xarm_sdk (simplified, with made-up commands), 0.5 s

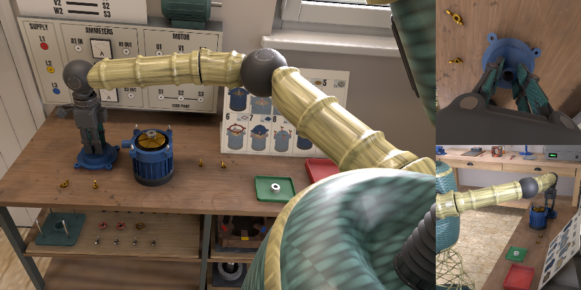R 824 268 64, 0 0 -100, 93 -37 0, 27. Base. Camera -17 257 693, 71 -35 -62, -38 -92 7
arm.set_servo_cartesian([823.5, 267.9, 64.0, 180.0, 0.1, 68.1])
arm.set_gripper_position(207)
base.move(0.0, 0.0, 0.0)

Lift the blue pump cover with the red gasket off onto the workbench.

arm.set_servo_cartesian([822.6, 267.2, 54.1, 179.9, 0.0, 68.1])
arm.set_gripper_position(368)
